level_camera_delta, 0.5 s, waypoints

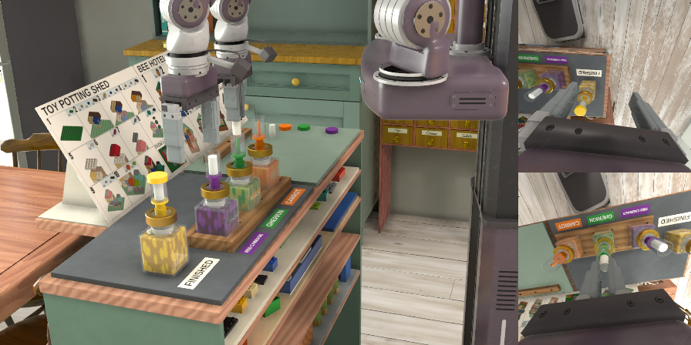R -68 429 1471, 0 100 1, -36 1 -93, 17. L -123 380 1128, -1 100 0, -48 0 -88, 94. Base. Camera 1534, -2 36 93, 100 4 0

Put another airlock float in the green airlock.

R500512502500500500494 L500500501 B500500500
